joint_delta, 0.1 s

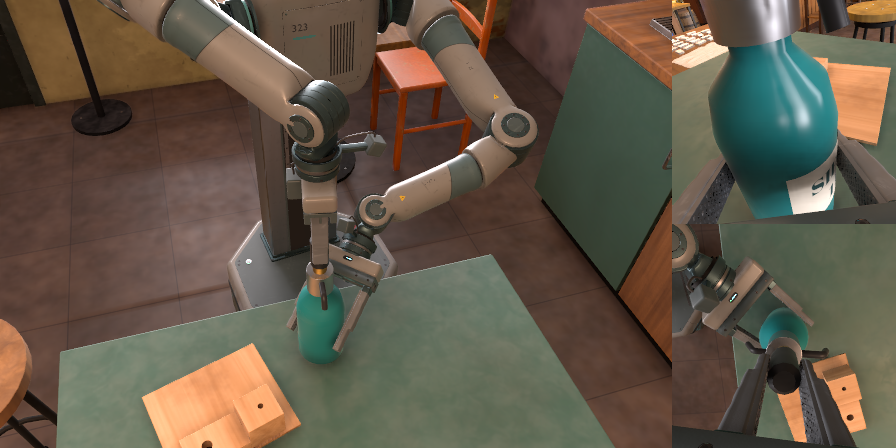R joints 135 24 -141 88 -45 69 145, 653 -220 288, 0 0 -100, 95 -31 0, 31. L joints 72 9 -98 95 10 -39 72, 666 -236 69, 57 -70 -43, -78 -63 0, 87. Torso joints 671. Camera 1260 -450 998, -65 28 -71, 39 92 1

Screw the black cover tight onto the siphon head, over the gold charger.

R511487475501523485615496 L501499500500501499500491
